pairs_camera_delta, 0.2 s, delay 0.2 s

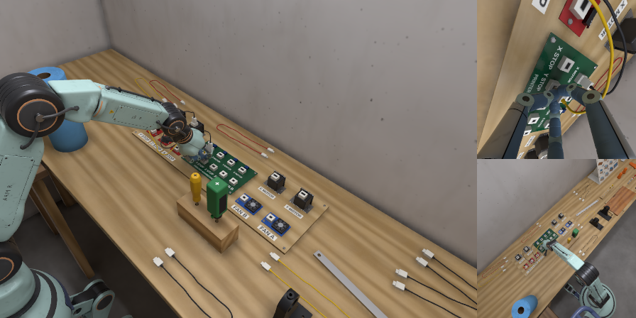R -127 -12 1121, 26 39 88, 63 -76 15, 3, tips 0 -3 144, 12 3 146, -13 4 145. Base. Camera 1679, 4 -73 -69

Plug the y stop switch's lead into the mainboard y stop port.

position x=+0 y=+1 z=+1 grip=+2 thumb thumb_x=+0 thumb_y=+4 thumb_z=-3 index index_x=-28 index_y=-7 index_z=-19 middle middle_x=+27 middle_y=-7 middle_z=-18 | base forward=+0 left=+0 turn_left=+0.0
